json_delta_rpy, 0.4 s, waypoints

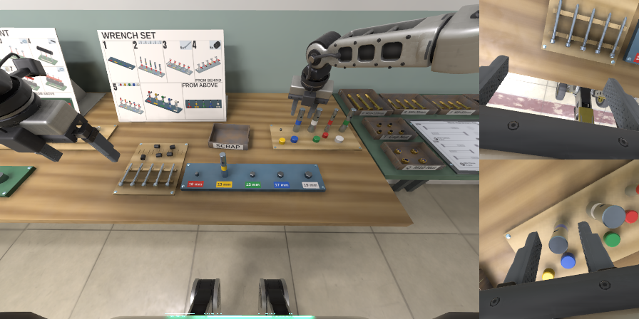R 615 -209 84, 25 -7 -97, -29 -96 0, 44. L 348 314 169, 17 0 -99, -1 -100 0, 110. Base. Head 0 50. Camera 117 0 429, 64 0 -77, 0 -100 0

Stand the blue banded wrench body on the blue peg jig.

{"right": {"position": {"x": 0.2, "y": 0.6, "z": -1.6}, "rotation": {"roll": 0.1, "pitch": -0.1, "yaw": 0.0}}, "left": {"position": {"x": -0.1, "y": 0.0, "z": -0.1}}}
